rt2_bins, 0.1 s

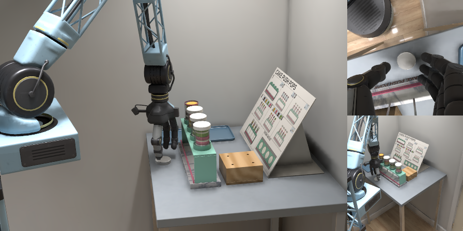R 520 217 58, 0 -1 -100, 59 81 -1, 68, tips 0 -47 176, 30 44 178, 0 45 178, -30 44 178. Base. Camera -35 -1367 761, 34 88 -33, 93 -37 -4

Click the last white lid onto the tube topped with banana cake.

0 130 129 118 128 128 128 140 128 128 128 128 128 128 128 128 128 128 128 128 128 128 128
